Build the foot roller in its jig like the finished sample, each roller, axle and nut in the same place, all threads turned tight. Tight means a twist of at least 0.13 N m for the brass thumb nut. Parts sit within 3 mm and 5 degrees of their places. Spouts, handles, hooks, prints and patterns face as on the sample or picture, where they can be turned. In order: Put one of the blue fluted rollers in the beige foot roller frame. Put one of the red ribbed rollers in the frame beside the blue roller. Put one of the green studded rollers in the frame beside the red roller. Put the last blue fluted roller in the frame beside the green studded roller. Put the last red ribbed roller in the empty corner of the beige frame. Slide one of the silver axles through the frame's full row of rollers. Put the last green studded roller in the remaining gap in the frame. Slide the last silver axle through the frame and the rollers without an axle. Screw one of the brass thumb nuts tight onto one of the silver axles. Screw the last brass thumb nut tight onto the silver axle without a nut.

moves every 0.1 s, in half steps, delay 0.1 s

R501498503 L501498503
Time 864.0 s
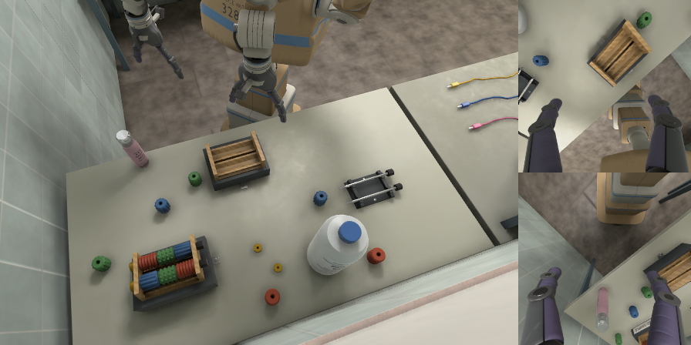C564 R421660417500600500590500456126t500426646i500574647e401580469 L495654374500600500410500544126t500575646i500426647e545578400

L504494499
L513490493
L525484481
L539480470
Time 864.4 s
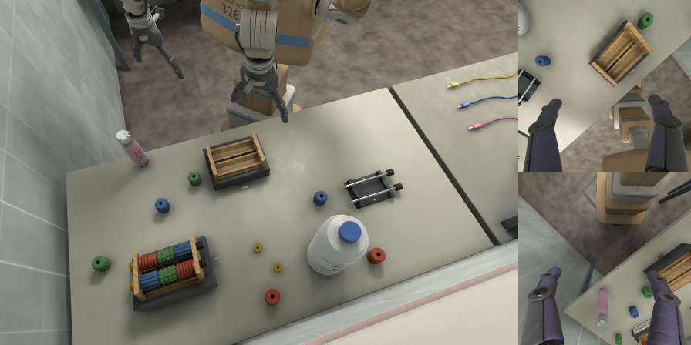C564 R421660417500600500590500456126t500426646i500574647e401580469 L497653372500600500410500544126t500575646i500426647e546577400

L551478459
L560476450
L566480445
L566486445
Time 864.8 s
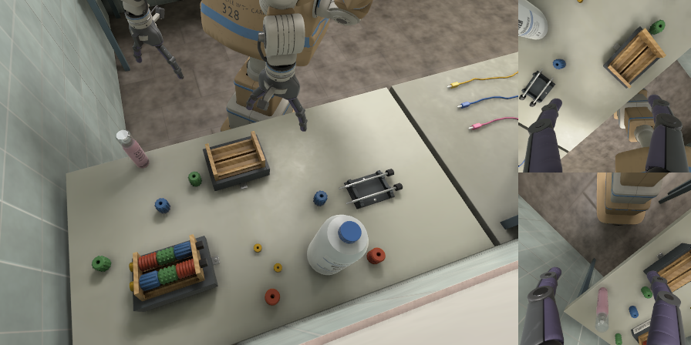C564 R421660417500600500590500456126t500426646i500574647e401580469 L510648360500600501410499544126t500575646i500426647e551576401

L561490448
L552494456
L542496465
L528496477
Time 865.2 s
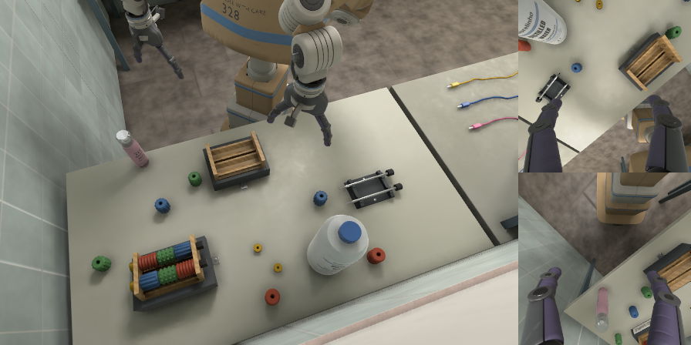C564 R422660417500600500590500456126t500426646i500574647e401580469 L522647350500600501410499544126t500575646i500426647e552578399

L516498490
hold
hold
hold
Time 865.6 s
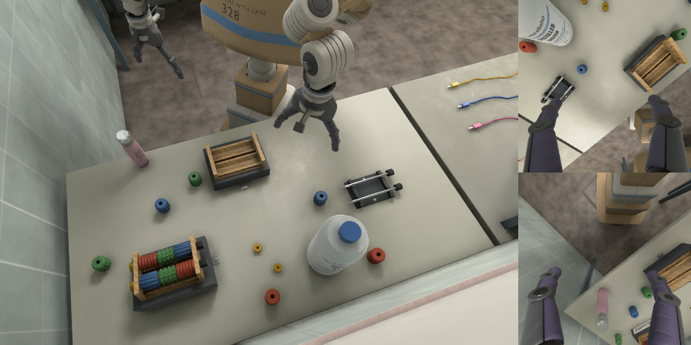C564 R422660417500600500590500456126t500426646i500574647e401580469 L524647348500600500410500544126t500575646i500426647e552579397

hold
hold
L500496506
hold
hold
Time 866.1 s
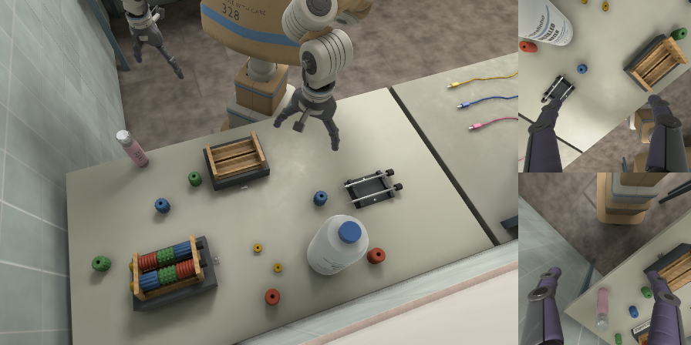C564 R422660417500600500590500456126t500426646i500574647e401580469 L524647348500600500410500544126t500575646i500426647e552579398

L501498504
hold
L501496504
R501486503e488510486 L501486504e495494496
R501470503e476512476 L501470504e495478496
R499458504e479502474 L499458504e492466498
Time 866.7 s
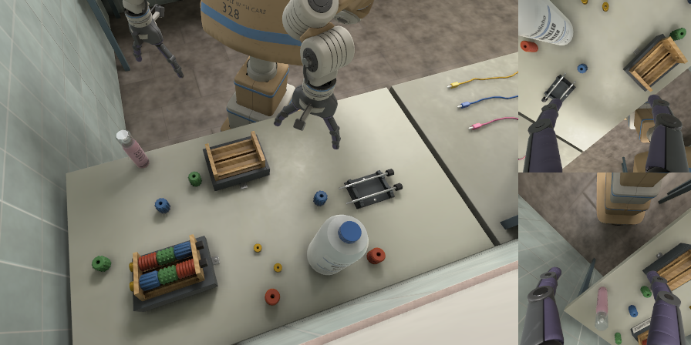C564 R422657417500600500590500456126t500426646i500574647e398581467 L524643348500600500410500544126t500575646i500426647e552576398

R499456504e491484482 L499456504e490464497
R499458504e499470491 L501460504e493466496
R501472504e504474495 L501472504e493478496
hold
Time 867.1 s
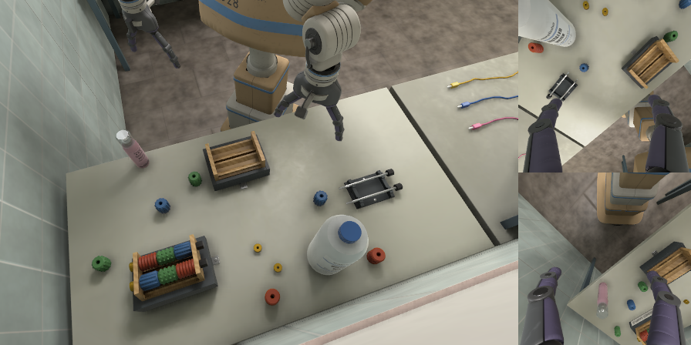C564 R421649417500600500590500456126t500426646i500574647e396577465 L524636348500600500410500544126t500575646i500426647e552569398

hold
hold
hold
hold
hold
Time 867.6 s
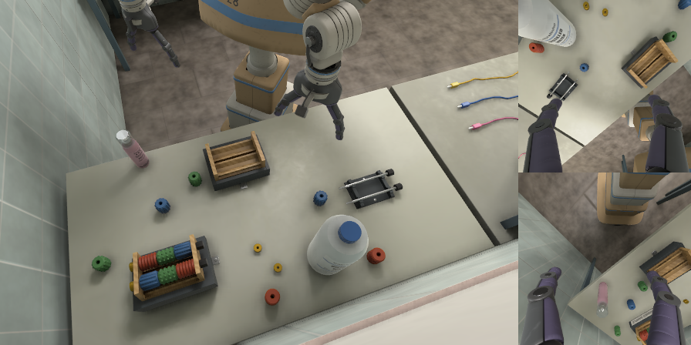C564 R422649417500600500590500456126t500426646i500574647e396575465 L524635348500600500410500544126t500575646i500426647e552568397

B505499503
B511497508
L498500499 B518495513
B524494518
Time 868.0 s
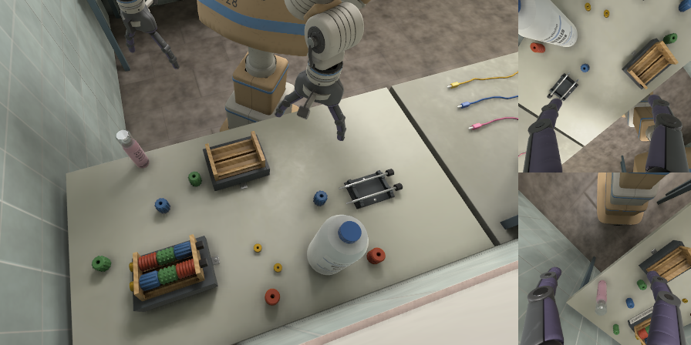C564 R421649414500600500590500457126t500426646i500574647e395575462 L524635347500600500409500542126t500575646i500426647e551568396

B530493522
R499498502 B533492524
B536491526
B539491527
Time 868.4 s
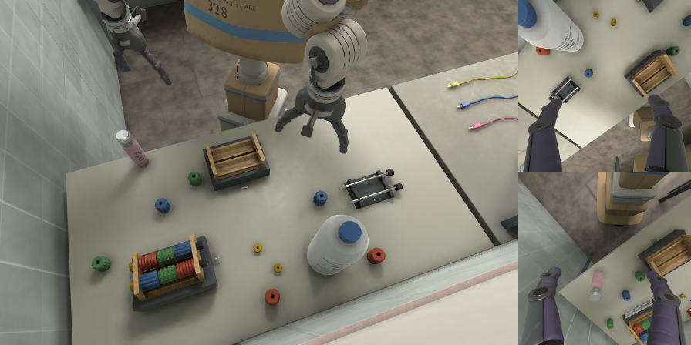C564 R417649397500600500593500464126t500426646i500574647e389576445 L524635337500600500407500536126t500575646i500426647e548568389

B540491528
B540490529
B537491527
B535492525
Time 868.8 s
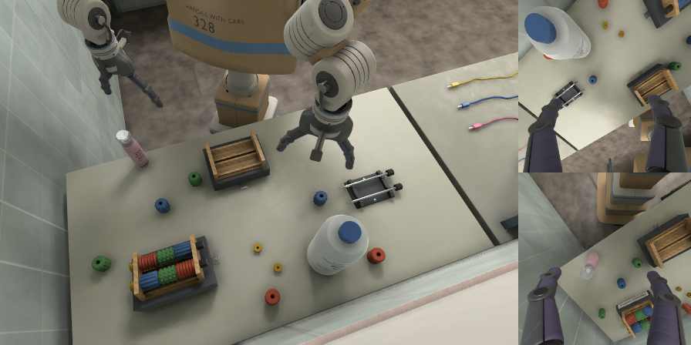C564 R413649377500600500596500472126t500426646i500574647e381576422 L526635326500600500404500528126t500575646i500426647e545568380

B530493522
B525494518
B519495514
B512497509
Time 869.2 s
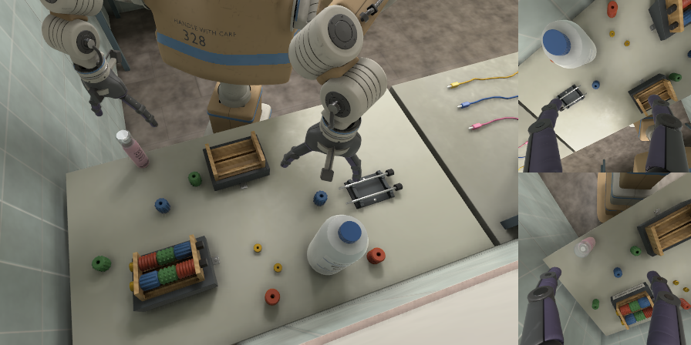C564 R412649361500600500598500478126t500426646i500574647e377575403 L528635318500600500402500522126t500575646i500426647e544568373

B506498504
hold
hold
hold
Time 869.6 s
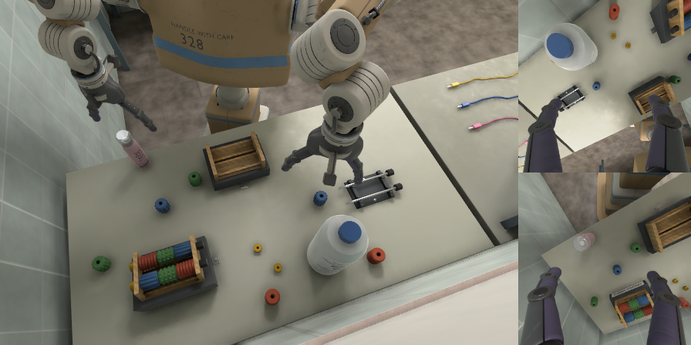C564 R412649359500600500598500479126t500426646i500574647e376575399 L528635317500600500402500521126t500575646i500426647e544568371

hold
hold
hold
hold
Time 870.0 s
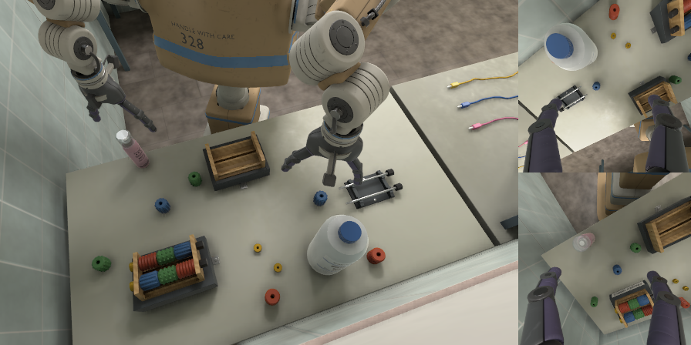C564 R412649359500600500598500479126t500426646i500574647e376575399 L528635317500600500402500521126t500575646i500426647e543568371

R504502495496500501500t500503500i500497500 L496488511501500504500t500497500i500504500
R512508483489500501500t500512500i500488500e512498495 L496478520501500511500t500488500i500512500
R520520471482500503500e518494497 L500468527500500519500t500488500i500512500e535484522
R524534464475500507500t500510500i500489500e521498494 L507462532500498525500t500489500i500511500e553482531
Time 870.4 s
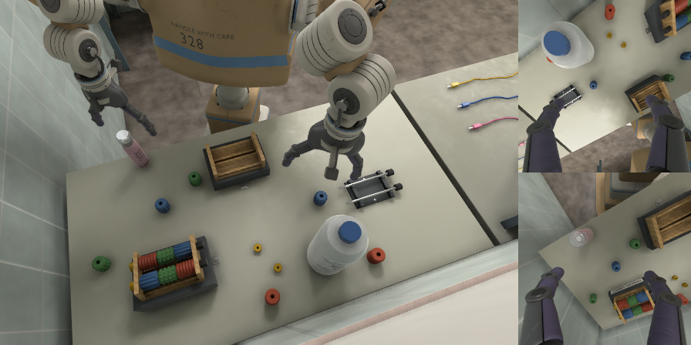C564 R414651355499600495598500479117t500433647i500566647e377575398 L527632319494600501402494521117t500567646i500434647e545567372

R525552460468500507500t500507499i500490499e518514483 L524466529499498531500t500493500i500511500
R525568460462500507500t500506500i500489500e513530471 L543482522498496533500t500495500i500511500
R522584463460498506500t500506500i500489500e516542463 L562508509497494530500t500495500i500511500
R519590473460498506500t500506500i500488500e520556458 L575532496496492526500t500494500i500511500
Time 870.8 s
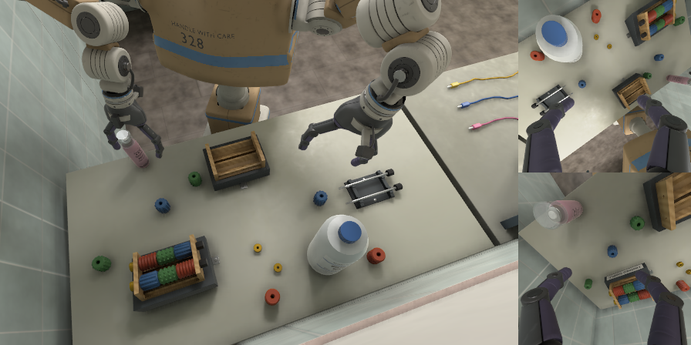C564 R419664346493596472598501479094t500443646i500554647e381578395 L534627324472596498406472518094t500558646i500447647e563566380

R513596479460500506500t500507500i500488500e527570454 L576552486493490521500t500493500i500511500
R511596485460500506500t500507500i500488500 L569562482489490513500t500492500i500511500
R509600490460498508500t500508500i500495500 L562570482486488510500t500492500i500505500e576578505
R506598494462498509500t500508500i500495500 L556576482485486508500t500492500i500505500e571588508
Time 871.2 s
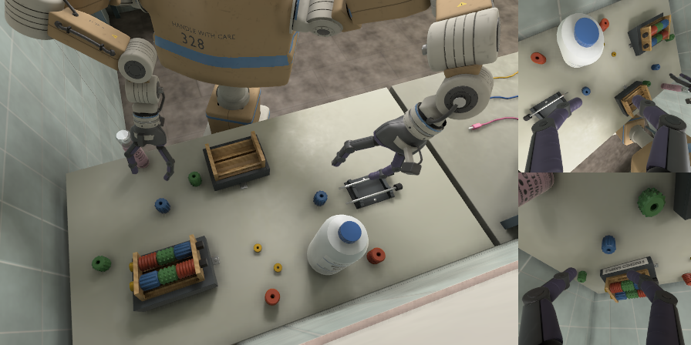C564 R422685340488583446598500479073t500451646i500540647e387591386 L549639320459590490409460514074t500549646i500459647e583578383

R506588495465498506500t500508500i500497500 L552580481482484503500t500492500i500504500e563590514
R505572497469498505500t500508500 L545580478480484498500t500492500e553590517
R502550501478500504500t500502500i500492499 L540580479477484495500t500499500i500507499e548590526
R501532503487500502500t500511498i500479495 L538586480473482492500t500489498i500521495e542588532
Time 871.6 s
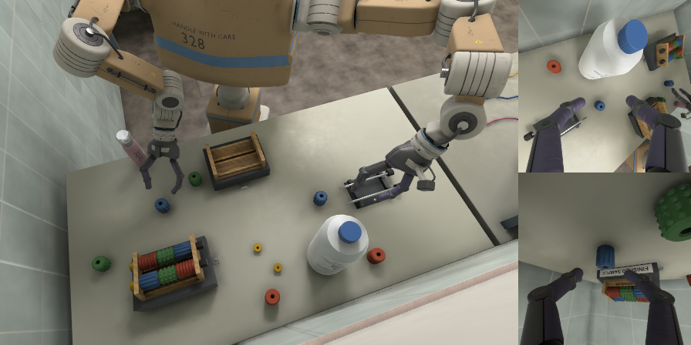C564 R423704338485567427598500480059t500461646i500536647e404613379 L562661313460587471408461508059t500539646i500464647e600603388

R499514502493500502500t500505499i500494499 L536586480468482488500t500495499i500506499
R499504502t500501500i500506501 L531588481465482485500t500498500i500495501
Rt500497501 L527590481464482480500
L525588481461482477500
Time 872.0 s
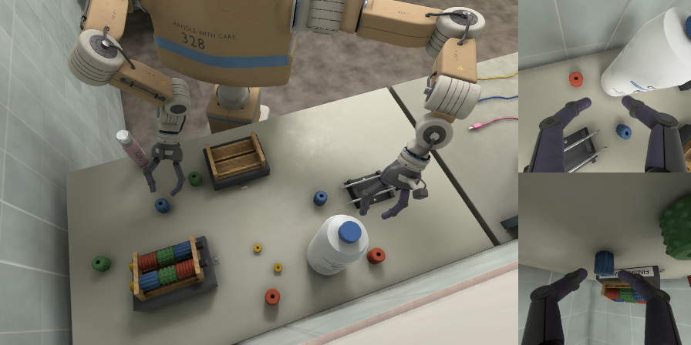C564 R424706337485564425598500480049t500465646i500531646e406617379 L570678308473582449404471504049t500535646i500469646e605614395

L521588481457484476500
L517584485457484476500
L514572488462486475500
L511562491467490477500
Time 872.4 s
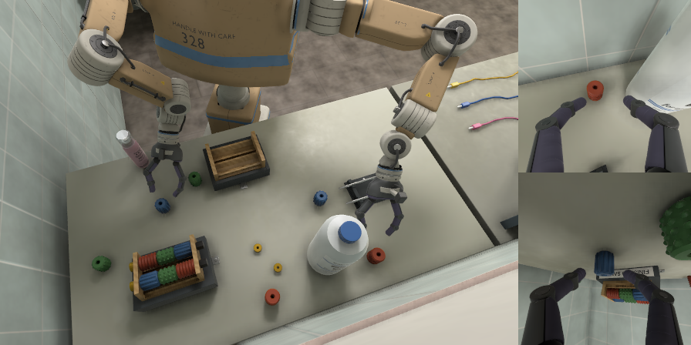C564 R424706337485564425598500480056t500463646i500536647e406617379 L575697303495566425401490497056t500537646i500464647e607621398

L506542495476494484500e480532464
L503526499484496491500e488540484
L499512502491498495500
hold
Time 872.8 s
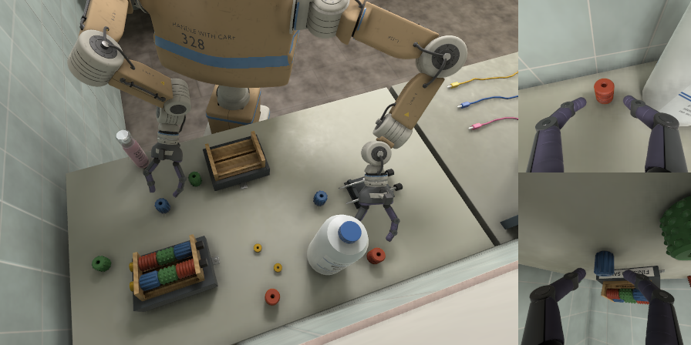C564 R424706337485564425598500480056t500463646i500536647e406617379 L578706301506553416400500493056t500537646i500464647e603628391

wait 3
R499498504
hold
hold
R499496504 L497496501
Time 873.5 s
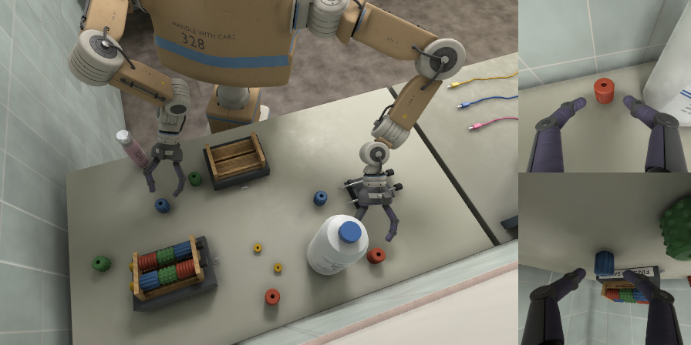C564 R424706337485564425598500480056t500463646i500536647e406617379 L578706301506553415400500493056t500537646i500464647e603628391

R496494505 L497494501
L497494501
hold
R499498504
hold
R499500502t500502500i500497500
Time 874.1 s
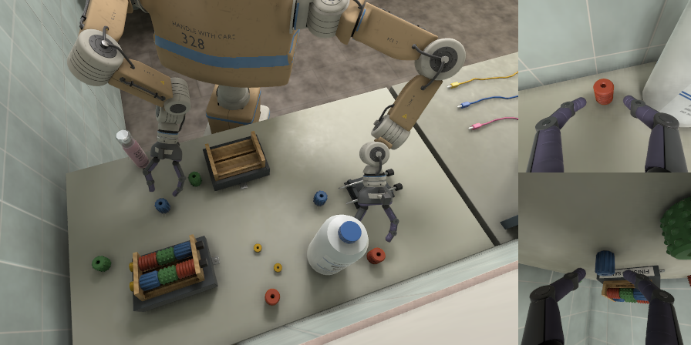C564 R423706338485564425598500480056t500463646i500536647e405616379 L577706301506553415400500493056t500537646i500464647e603628391

R499504497t500506499i500492499e488512498
R498510493t500502500i500497500e478522497
R496518486498498499500t500506499i500491498e473526498
R495522482t500499500i500502500e472530502
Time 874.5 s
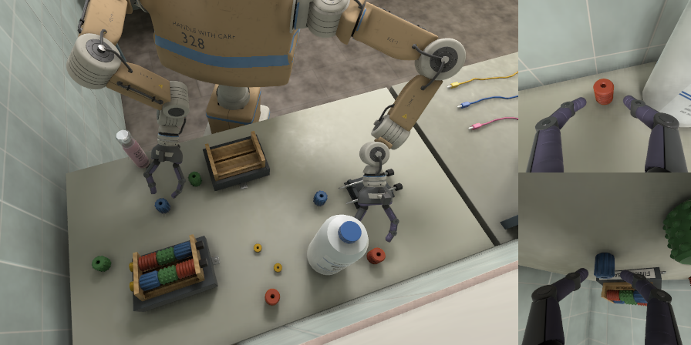C564 R423708336485564425598500480048t500467646i500532646e403619379 L577706301506553415400500493056t500537646i500464647e603628390

R494524479e472528502
R494522479t500497501e472526502
R495516484e478520504
R497510491e487512502
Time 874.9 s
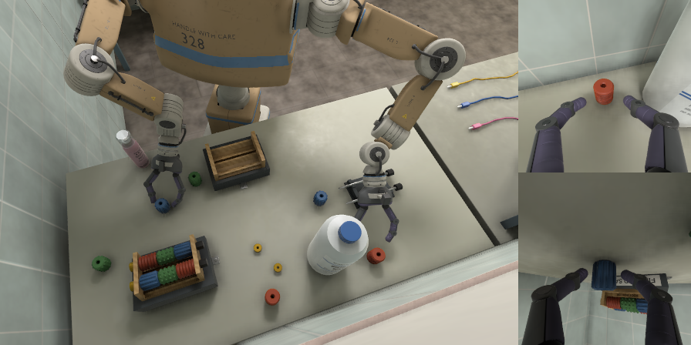C564 R422714330485564424598500481050t500466646i500533646e396627379 L577706301506553415400500493056t500537646i500464647e603628391

R497504495e489510503
Re491508501
hold
hold
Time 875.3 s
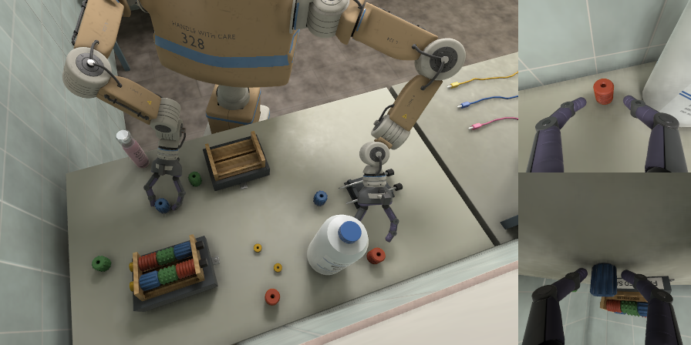C564 R422715329486564424598500481051t500466646i500533646e394628379 L577706301506553415400500493056t500537646i500464647e603628391

hold
Rt500505500i500496501
hold
Rt500505500i500495500
Rt500506500i500495500
Rt500506500i500494500
